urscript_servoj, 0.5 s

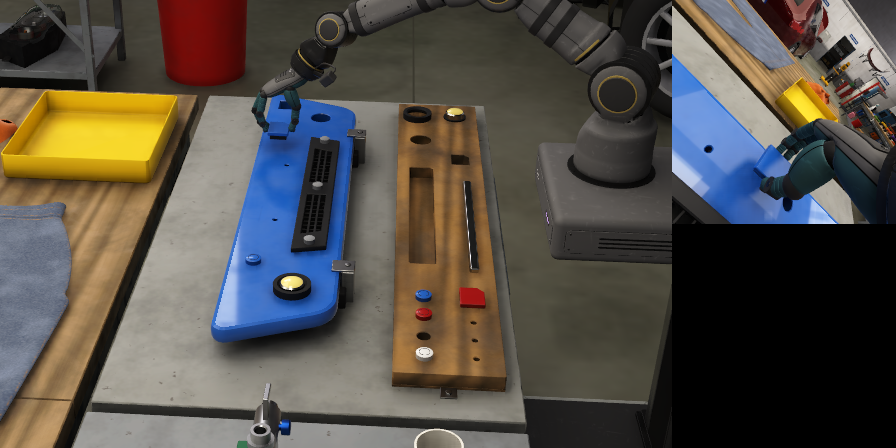R joints 22 50 8 69 12 26 -28, 654 -137 75, 0 0 -100, 100 0 0, 35, tips 14 14 105, 18 61 106, 3 62 105. Torso joints 526. Base. Camera 454 1751 969, 4 -86 -50, -100 -6 2
servoj([0.3818, 0.8769, 0.1344, 1.2028, 0.2104, 0.4557, -0.4859])
rq_move(144)
set_thumb([0.014, 0.014, 0.105])
set_index([0.018, 0.061, 0.106])
set_middle([0.003, 0.062, 0.105])
set_torso([0.526])
set_base([0.000, 0.000, 0.0000])

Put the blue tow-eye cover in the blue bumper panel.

servoj([0.3819, 0.8762, 0.1345, 1.2018, 0.2103, 0.4573, -0.4858])
rq_move(190)
set_thumb([0.015, 0.023, 0.104])
set_index([0.018, 0.054, 0.105])
set_middle([0.003, 0.061, 0.105])
set_base([0.000, -0.136, -0.0001])
